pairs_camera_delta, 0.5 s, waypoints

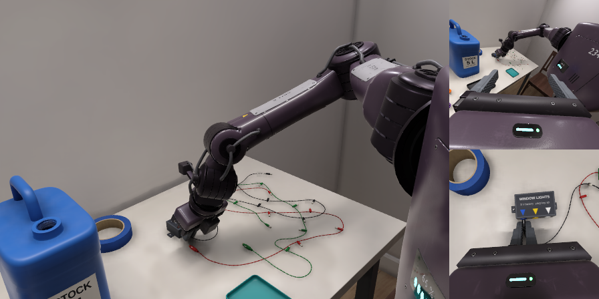R -82 193 878, -31 64 70, 73 -31 61, 6. L -40 167 197, 27 -24 93, 93 -19 -32, 110. Camera 561, -3 -91 -42

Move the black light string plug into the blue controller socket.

R: position x=-7 y=-3 z=+6 rotation rx=+0.2 ry=-0.1 rz=+0.4 grip=-6 | L: position x=-1 y=+0 z=+0
